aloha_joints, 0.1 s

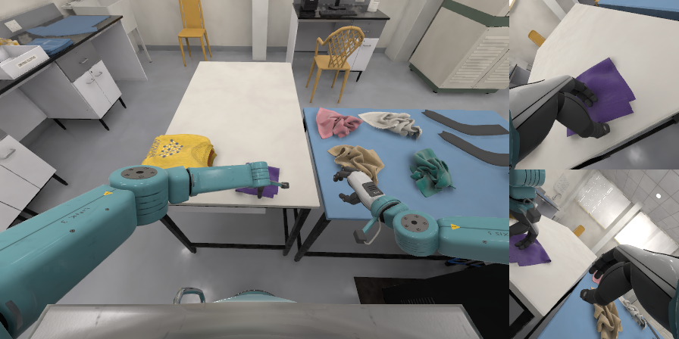R joints 71 72 -118 127 -36 -51 113, 427 -262 962, 49 11 -86, 85 18 50, 36, tips 15 21 124, 21 72 125, 4 72 125. L joints 63 0 -98 59 32 -61 84, 511 -17 820, -10 -1 -99, -99 -6 10, 50, tips 15 -14 124, 21 -80 125, 4 -79 125. Torso joints 399. Base. Head 0 52. Camera 115 0 1448, 62 0 -79, 0 -100 0
[1.092, 0.007, -1.713, 1.035, 0.564, -1.063, 1.469, 0.52, 0.015, -0.014, 0.124, 0.021, -0.080, 0.125, 0.004, -0.079, 0.125, 1.237, 1.261, -2.053, 2.225, -0.625, -0.887, 1.978, 0.37, 0.015, 0.021, 0.124, 0.021, 0.072, 0.125, 0.004, 0.072, 0.125, 0.399, 0.000, 0.000, 0.000, 0.000, 0.906]

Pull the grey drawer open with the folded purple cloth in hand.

[1.088, 0.006, -1.714, 1.031, 0.562, -1.061, 1.470, 0.53, 0.015, -0.014, 0.124, 0.022, -0.080, 0.125, 0.004, -0.079, 0.125, 1.238, 1.260, -2.053, 2.224, -0.623, -0.886, 1.977, 0.37, 0.015, 0.021, 0.124, 0.021, 0.073, 0.125, 0.004, 0.072, 0.125, 0.399, 0.000, 0.000, 0.000, -0.002, 0.906]
